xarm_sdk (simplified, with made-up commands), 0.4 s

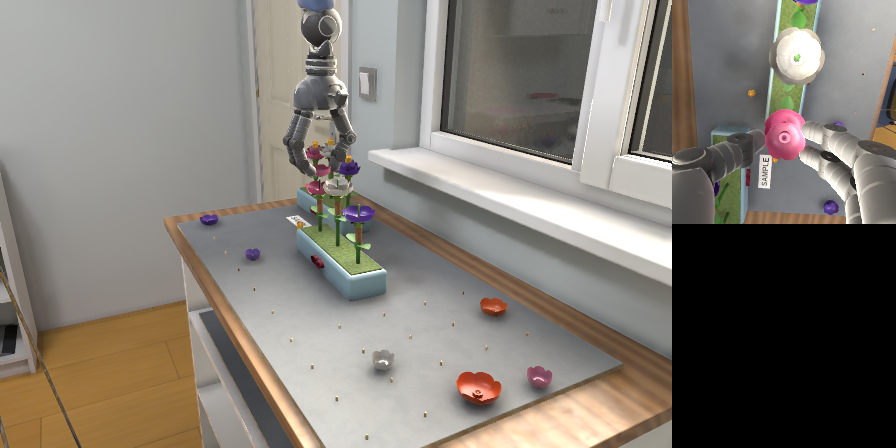R 730 -1 208, -2 1 -100, -100 -1 2, 38, tips 0 -32 176, 15 29 178, -15 29 178. Base. Camera 261 -943 469, 44 83 -35, 88 -47 0
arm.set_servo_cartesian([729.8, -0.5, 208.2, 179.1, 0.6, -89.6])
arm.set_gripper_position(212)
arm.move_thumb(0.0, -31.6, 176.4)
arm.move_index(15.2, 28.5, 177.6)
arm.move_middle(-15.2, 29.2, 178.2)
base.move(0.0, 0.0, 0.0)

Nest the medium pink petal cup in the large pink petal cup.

arm.set_servo_cartesian([728.9, -1.1, 205.2, 178.6, 0.4, -88.7])
arm.set_gripper_position(131)
arm.move_thumb(0.0, -27.5, 175.4)
arm.move_index(15.2, 26.0, 176.9)
arm.move_middle(-15.2, 24.9, 177.1)
